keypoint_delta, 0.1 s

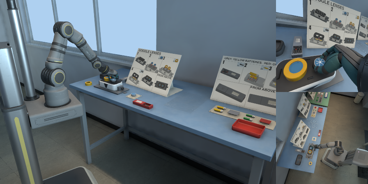R -193 502 1549, -7 86 50, 99 0 15, 18, tips 13 18 104, 13 61 105, 5 37 56. Base. Camera 586, -1 37 93, 100 2 0

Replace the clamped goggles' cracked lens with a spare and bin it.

R501496499516500503487500499t501516497i502484496m500500499 B500500500
